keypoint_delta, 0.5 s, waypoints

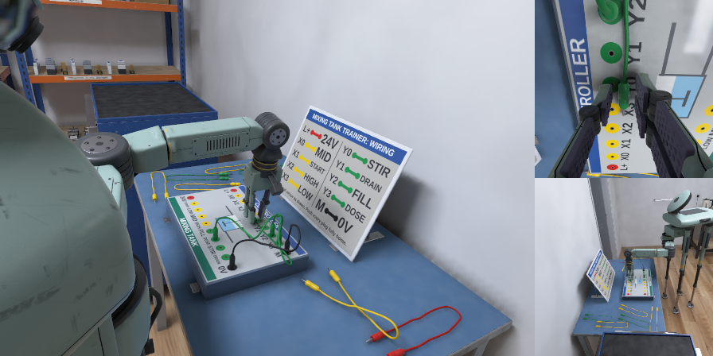R -2 481 790, -10 99 12, -87 -3 -48, 25. Base. Camera 560, 3 43 90, 100 -6 0

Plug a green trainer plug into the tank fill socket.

R499510500479500489523501513 B500500500
